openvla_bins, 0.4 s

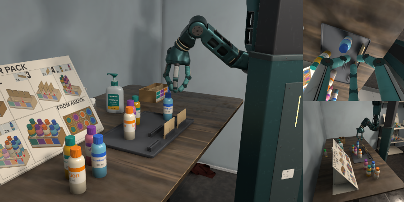R 94 -50 1114, -6 97 23, 77 19 -61, 20, tips 0 -18 153, 16 9 152, -16 9 152. Base. Camera 398, 1 -96 -27

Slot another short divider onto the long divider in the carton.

140 166 99 126 93 118 34 128 128 128 128 128 128 128 128 128 128 128 128
